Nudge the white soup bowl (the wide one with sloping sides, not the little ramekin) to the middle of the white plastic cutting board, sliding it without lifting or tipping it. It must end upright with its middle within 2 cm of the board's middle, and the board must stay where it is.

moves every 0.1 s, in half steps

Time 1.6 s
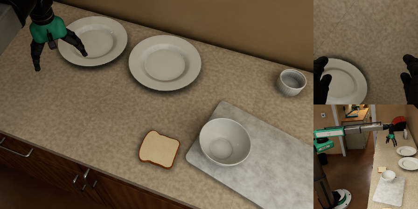C558 R425662394500600500409500460126t518426647i518574647m482574647r482426647e419601370

hold
R512500493500502500500
R529500482500506500500
R546500472500510500500
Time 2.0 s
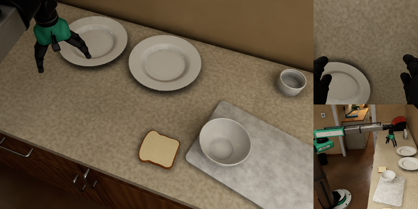C558 R428662392500600500408500461126t518426647i518574647m482574647r482426647e421601368

R560500463500514500500
R574500454500518500500
R584500448500518500500
R589500445500520500500
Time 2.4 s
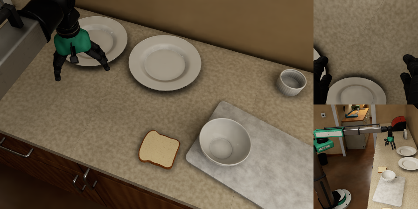C558 R446662381500600500403500475126t518426647i518574647m482574647r482426647e435601359

R589500445500520500500
R591500445500520500500
R589500445500520500500
R589500443499520498500
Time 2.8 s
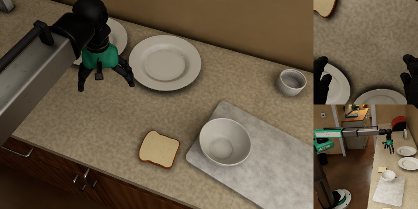C558 R466662368499600500400500490126t518426647i518574647m482574647r482426647e453601348

R589500443499520498500
R591500445500520500500
R591500445500520500500
R589500445500520500500
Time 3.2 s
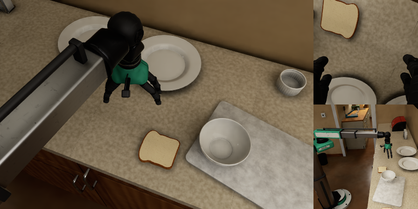C558 R486662356500600500400500506126t518426647i518574647m482574647r482426647e470601336

R587500444500520500500
R584500448498520500500
R579500453499518498500
R564500462500514498500
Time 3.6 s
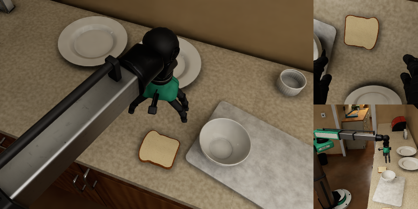C558 R504662345500600500402500520126t518426647i518574647m482574647r482426647e487601326

R549500468500510500500
R531500481500506500500
hold
hold
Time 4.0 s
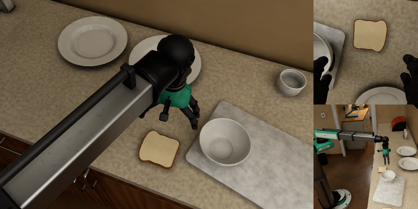C558 R509662342500600500403500524126t518426647i518574647m482574647r482426647e493601322

R500500500
R500504500
R500518500e500518502
R500534500e500534500
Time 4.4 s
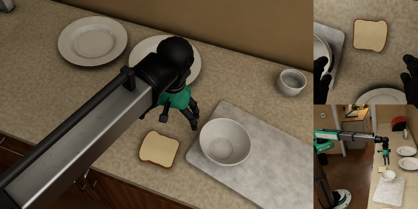C558 R509665342500600500403500524126t518426647i518574647m482574647r482426647e493602322

R500548500e500542500
R500556500e500544500
R500556500e500544500
R500556500e500544500
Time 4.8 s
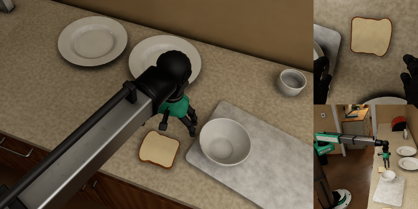C558 R509675342500600500403500524126t518426647i518574647m482574647r482426647e493612322

R500556500e500542500
R500554500e500542500
R500544500e500542500
R500526500e500526500
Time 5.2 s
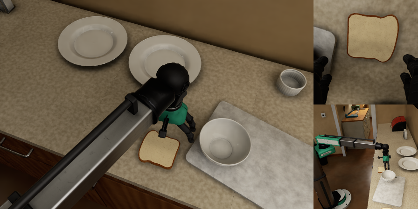C558 R509685342500600500403500524126t518426647i518574647m482574647r482426647e493622322

hold
hold
R511500496
R524500493500502500500
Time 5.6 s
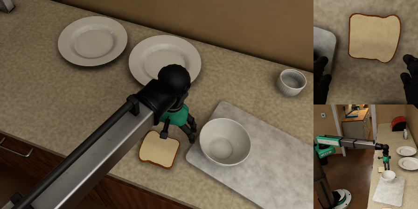C558 R511685341500600500403500524126t518426647i518574647m482574647r482426647e494623322

R530500493
R529500492
R533502491
R539502491
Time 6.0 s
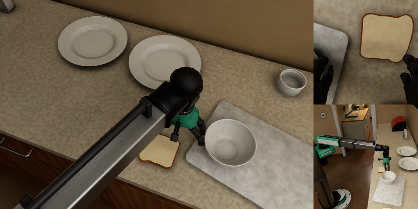C558 R518685339500600500403500524126t518427647i518574647m482574647r482426647e500623321

R546500488
R550500487
R550500487
R550500487t500498500
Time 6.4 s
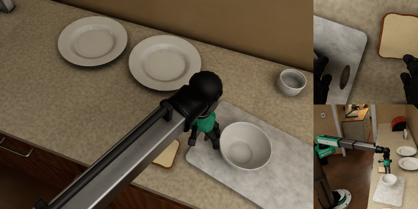C558 R527685337500600500403500524126t518427647i518574647m482574647r482427647e510623319

R550500487
R550500489t500498499
R545500490
R539500491t500499499
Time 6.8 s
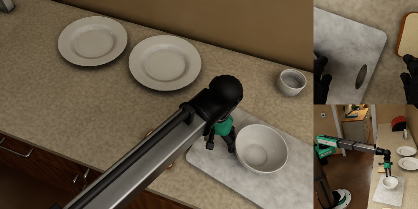C558 R539685334500600500403500524126t518425646i518574647m482574647r482427647e520623317

R529500492
R517500496
R500500500
R485500503t500501500
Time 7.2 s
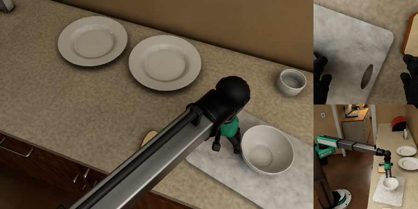C558 R542685333500600500403500524126t518425646i518574647m482574647r482426647e523623316

R474498506t500501500
R471500508
R483500504
hold
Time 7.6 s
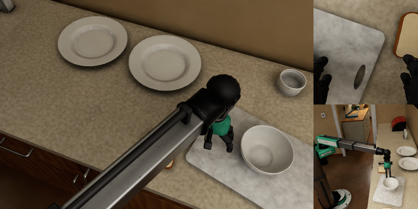C558 R537685334500600500403500524126t518426646i518574647m482574647r482426647e519623317

hold
hold
R500496502
R500484502e500484502
R498468500e500468502
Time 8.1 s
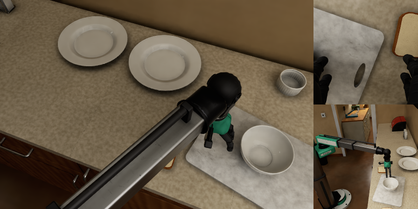C558 R537682335500600500403500524126t518426646i518574647m482574647r482426647e519622317

R498454500e500460500
R500444500e500456502
R502442500e501456502
R500444500e500456500
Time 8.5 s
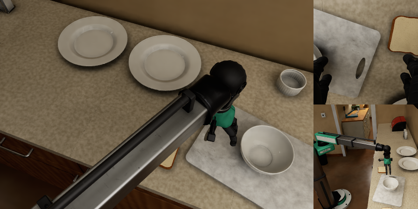C558 R537672334500600500403500524126t518426646i518574647m482574647r482426647e519612317

R500446500e500456500
R500454500e500456502
R500470500e500470502
hold
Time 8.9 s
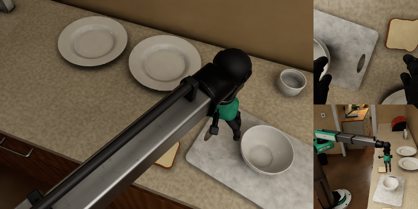C558 R537664334500600500403500524126t518426646i518574647m482574647r482426647e519603317

hold
hold
hold
hold
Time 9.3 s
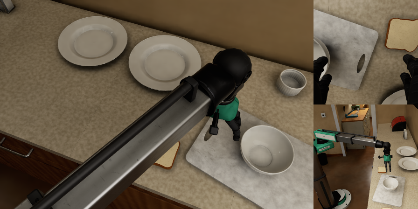C558 R537665334500600500403500524126t518426646i518574647m482574647r482426647e519603317

hold
hold
hold
hold
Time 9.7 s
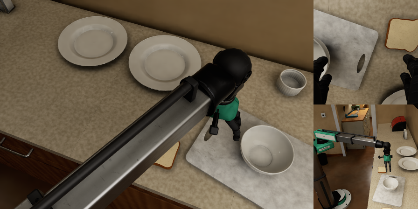C558 R537665334500600500403500524126t518426646i518574647m482574647r482426647e519603317

done
